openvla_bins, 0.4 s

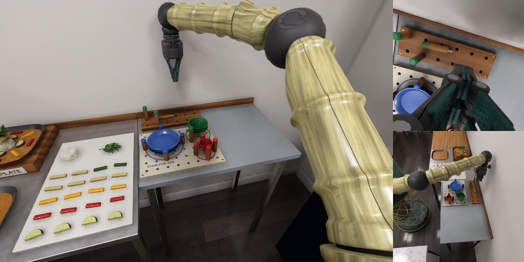R -98 -246 826, 1 78 63, 97 -16 18, 0. Base. Head -4 39. Camera 550, 0 -78 -63

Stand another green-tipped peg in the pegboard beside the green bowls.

117 136 125 128 128 128 0 128 128 128 128 128
